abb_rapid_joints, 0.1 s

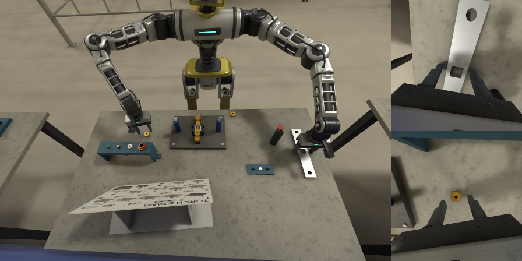R joints 99 60 -125 99 -89 63 23, 429 -329 45, 0 0 -100, 25 -97 0, 50. L joints 81 48 -107 51 -79 68 1, 527 445 18, 0 0 -100, 0 -100 0, 66. Torso joints 465. Base. Camera 915 9 800, -54 -8 -84, -4 100 -7
T_ROB_R: MoveAbsJ [99.1,59.6,-124.6,99.0,-89.3,62.9,23.1], vmax, fine, tool0;
T_ROB_R: g_MoveTo 50.5;
T_ROB_L: MoveAbsJ [81.4,48.3,-107.3,51.1,-79.3,68.0,1.4], vmax, fine, tool0;
T_ROB_L: g_MoveTo 65.8;
Set_torso [465.5];
Set_base [0.0,0.0,0.0];

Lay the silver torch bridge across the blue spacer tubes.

T_ROB_L: MoveAbsJ [80.8,48.1,-107.2,50.6,-79.3,67.6,1.2], vmax, fine, tool0;
Set_base [0.1,0.0,0.0];
